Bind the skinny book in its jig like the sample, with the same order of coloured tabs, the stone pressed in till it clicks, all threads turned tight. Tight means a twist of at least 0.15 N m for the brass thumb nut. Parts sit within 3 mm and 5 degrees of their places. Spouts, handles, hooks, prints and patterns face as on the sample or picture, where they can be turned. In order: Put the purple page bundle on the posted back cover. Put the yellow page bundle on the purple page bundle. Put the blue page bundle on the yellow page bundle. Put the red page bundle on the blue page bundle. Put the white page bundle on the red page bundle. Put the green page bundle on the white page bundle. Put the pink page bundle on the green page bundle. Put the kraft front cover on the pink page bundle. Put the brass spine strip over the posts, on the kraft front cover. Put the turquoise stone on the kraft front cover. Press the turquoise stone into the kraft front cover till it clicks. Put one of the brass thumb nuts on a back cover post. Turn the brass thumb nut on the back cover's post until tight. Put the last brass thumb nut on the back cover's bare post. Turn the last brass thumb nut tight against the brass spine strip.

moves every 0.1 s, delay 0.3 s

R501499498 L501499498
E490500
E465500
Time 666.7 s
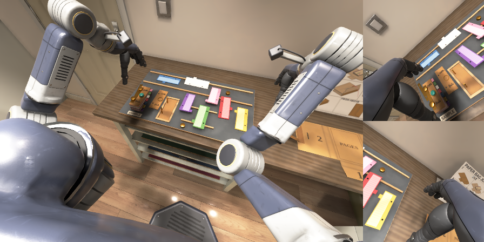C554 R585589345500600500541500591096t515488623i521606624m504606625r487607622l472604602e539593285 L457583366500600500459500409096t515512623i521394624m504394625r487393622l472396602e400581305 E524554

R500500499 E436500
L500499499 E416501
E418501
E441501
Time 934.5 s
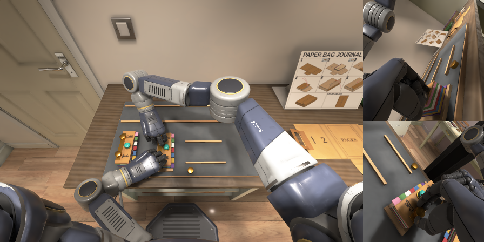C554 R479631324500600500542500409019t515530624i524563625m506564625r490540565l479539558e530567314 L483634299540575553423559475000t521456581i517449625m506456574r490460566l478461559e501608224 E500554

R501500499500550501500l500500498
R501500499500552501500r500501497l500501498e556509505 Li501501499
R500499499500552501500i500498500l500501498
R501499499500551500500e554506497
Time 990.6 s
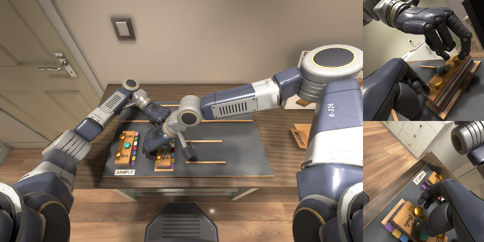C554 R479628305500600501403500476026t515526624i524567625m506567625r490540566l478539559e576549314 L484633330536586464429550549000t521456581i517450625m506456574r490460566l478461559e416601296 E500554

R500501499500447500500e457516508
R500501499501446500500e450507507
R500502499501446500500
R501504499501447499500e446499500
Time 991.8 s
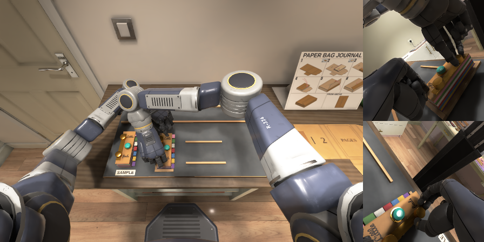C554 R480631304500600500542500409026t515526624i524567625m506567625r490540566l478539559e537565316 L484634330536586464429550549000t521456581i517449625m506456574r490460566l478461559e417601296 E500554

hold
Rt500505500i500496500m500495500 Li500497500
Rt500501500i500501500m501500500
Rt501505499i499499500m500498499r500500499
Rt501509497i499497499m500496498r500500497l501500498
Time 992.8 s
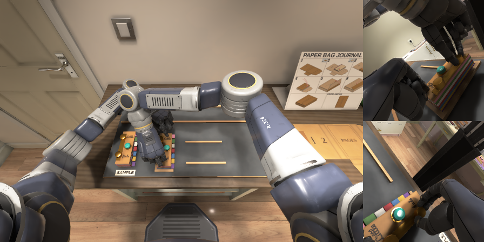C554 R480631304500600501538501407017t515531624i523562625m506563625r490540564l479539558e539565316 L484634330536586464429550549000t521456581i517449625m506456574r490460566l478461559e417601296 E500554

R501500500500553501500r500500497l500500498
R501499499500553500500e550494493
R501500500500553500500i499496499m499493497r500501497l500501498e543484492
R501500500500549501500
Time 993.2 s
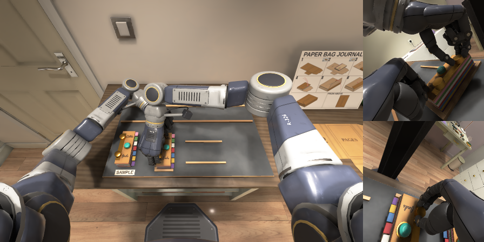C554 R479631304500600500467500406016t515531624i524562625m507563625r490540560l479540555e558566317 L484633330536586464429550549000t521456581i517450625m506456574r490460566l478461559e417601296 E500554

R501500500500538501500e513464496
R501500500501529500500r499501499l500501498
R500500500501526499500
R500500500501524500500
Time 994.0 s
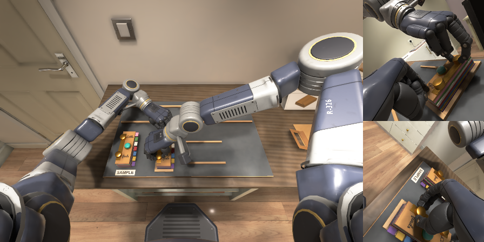C554 R479631304500600501400500499016t515532624i524562625m506563625r490542556l478542551e569537313 L484634330536586464429550549000t521456581i517450625m506456574r490460566l478461559e417602297 E500554

R501500500500518500500
R501500500500522500500e504529504
R501500499501536499500e495536508
R501500500501548500500e477541509
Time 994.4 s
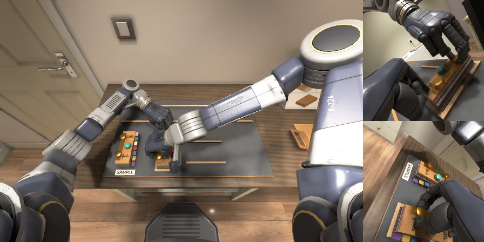C554 R479631304500600500403500523016t515532624i524562625m506563625r490543556l478542550e571540314 L484633330536586464429550549000t521456581i517450625m506456574r490460566l478461559e417601296 E500554

R500500500500553501500e460534508
R500500500500554500500
R501500500500553499500e446527501
R501500500501547499500 Li499497500
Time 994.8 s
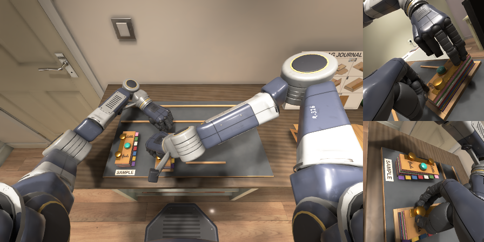C554 R479631304500600500433500574016t515532624i524563625m506563625r490543556l478542550e563559318 L484634330536586464429550549000t521456581i517450625m506456574r490460566l478461559e417601296 E500554

R502499500501527499500e473510497
hold
R502500500
hold
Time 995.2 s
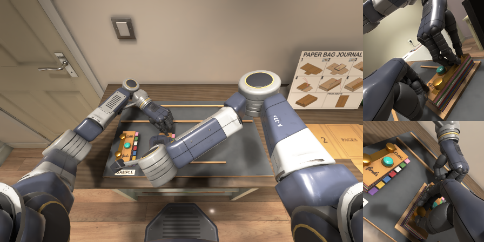C554 R479631304499600500492500600016t515531624i524562625m506562625r490543556l478542550e547567318 L484633330536586464429550549000t521456581i517450625m506456574r490460566l478461559e417601297 E500554

Rt501507498i499497499m500497498
Rt500502500i500499500m500499500
R502499500500500500500t500499500i500501500m500501500
Rt500498500i500503500m500503500
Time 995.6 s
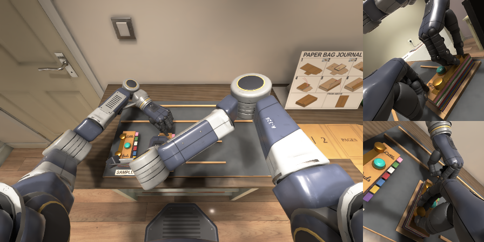C554 R479631304500600500500500600016t515531625i524562625m506562625r490543556l478542550e545567317 L484633330536586464429550549000t521456581i517449625m506456574r490460566l478461559e417601297 E500554

Rt500497500i500504500m500504500
R501500499t500497500m500504500
hold
Rr500499502l500499501
R500499499500493500500r500498506l501498505 Li500497500
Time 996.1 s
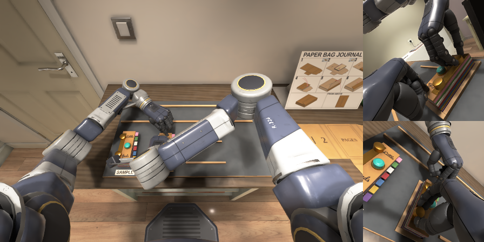C554 R479631304500600500500500600022t515528625i524565625m506565625r490543556l478542550e545567317 L484633330536586464429550549000t521456581i517450625m506456574r490460566l478461559e417601296 E500554

R500497499500474500500r500498504l500498504
R501495500500456500500i500501500r500499507l501499506e546477503
R502495499500448500500r500499505e556471500
R502495499500447500500r500499505l501499504e555471494 Li499498500
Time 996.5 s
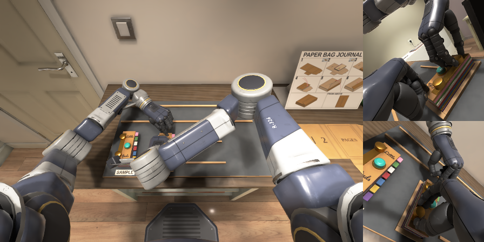C554 R479631304500600500496500600026t515526625i524566625m506567625r490542558l478541552e546567317 L484633330536586464429550549000t521456581i517449625m506456574r490460566l478461559e417601296 E500554

R501497499500449500500r500500502l500500502e546470491
R501499498499452501500r500500501
R501499499499463501500e514466491
R500498501500474501500
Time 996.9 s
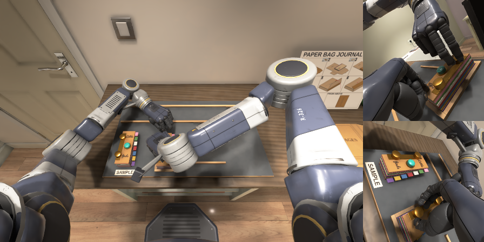C554 R479629304501600500432500573026t515526625i524567625m506567625r490540565l479539558e566556317 L484633330536586464429550549000t521456581i517450625m506456574r490460566l478461559e416601296 E500554

R500499500500479501500
R500499500500480501500 Li499497500
R500499500500480501500
R499499500500478500500 Li499497500
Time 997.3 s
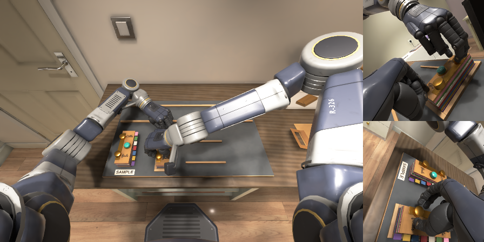C554 R480628304501600500403501525027t515526625i524567625m506567625r490540566l478539559e573542314 L484633330536586464429550549000t521456581i517450625m506456574r490460566l478461559e416601296 E500554

R500500499500476500500
R501500498500474500500
R501500498500473500500e505538503
R500500499500465500500
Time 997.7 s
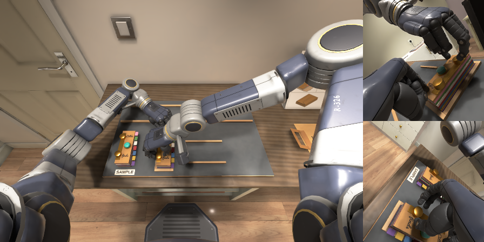C554 R479628305500600501400500495027t515526625i524567625m506567625r490540566l478539559e574540313 L484633330536586464429550549000t521456581i517450625m506456574r490460566l478461559e417601297 E500554

R500500499500455500500e476530507
R500500499500448500500 Li499496500
R500499500501446500500e453511508
R500501499501447500500
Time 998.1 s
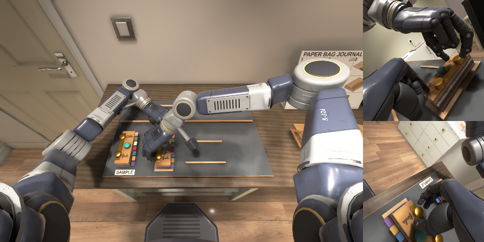C554 R479628304500600500412500453027t515526625i524567625m506567625r490540566l478539559e575558315 L484633330536586464429550549000t521456581i517450625m506456574r490460566l478461559e416601296 E500554

R501503499501447500500e446501502
R501505499501447499500
R501505499501447499500e447496495
R501503499500462499500e463495495
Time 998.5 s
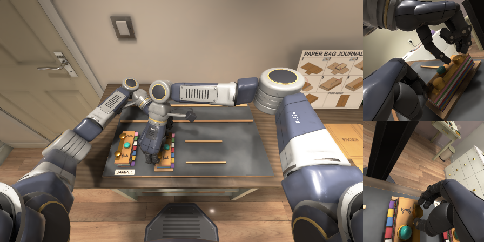C554 R479628304499600500470500405027t515526625i524567625m506567625r490540566l478539559e558564318 L484633330536586464429550549000t521456581i517449625m506456574r490460566l478461559e417601296 E500554

R501500500500484500500
R502500501501497500500
Li500498500
R501500499t500503499i500499500m500498500
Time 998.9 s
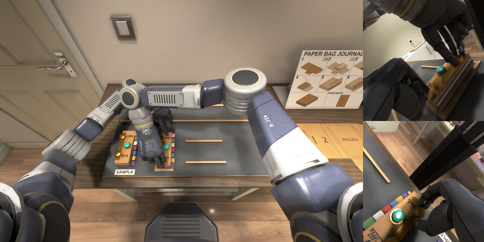C554 R479629304500600500540500408027t515526625i524567625m506567625r490540566l478539559e538563316 L484632330536586464429550549000t521456581i517449625m506456574r490460566l478461559e417601296 E500554

Rt500507499i500496500m500495500
Rt500506500
Rt500499500i500496500m500496500
Rt500501500i500501500m500499500 Li499498500
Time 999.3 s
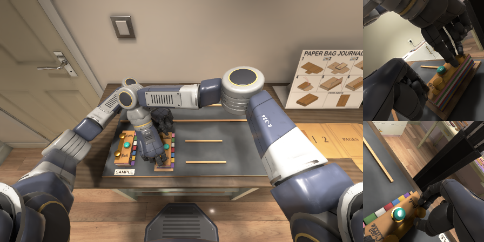C554 R479629304500600500542500409026t515527625i524567625m506567625r490540566l478539559e537562316 L484632330536586464429550549000t521456581i517450625m506456574r490460566l478461559e416601296 E500554

Rt500505499i500499500m500498499r500500499
Rt501510497i499498499m500496498r500500497l501500497
R501500499500515500500
R501501499500536500500t501509497i499497499m500495498r500500497e531505505
R502500499500548501500t500509498r500500497l501500498
